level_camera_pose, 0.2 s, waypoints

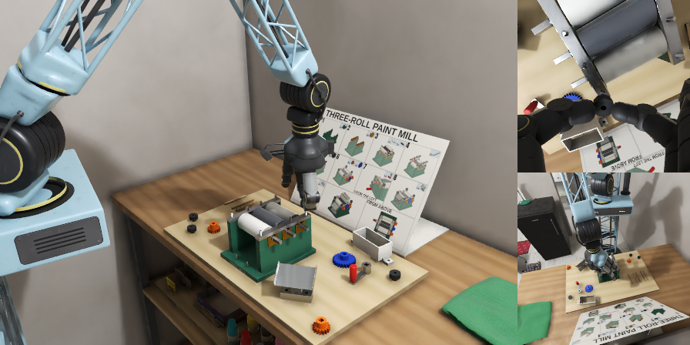R 79 560 1083, -1 100 8, -13 -8 99, 17, tips 0 -21 158, 30 102 174, 0 19 160, -30 94 176. Base. Camera 720, -2 41 91, 100 6 0
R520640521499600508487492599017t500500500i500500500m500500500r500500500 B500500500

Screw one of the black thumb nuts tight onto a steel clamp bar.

R520641521498600507487493599002t500506496i500506496m500489494 B501500500
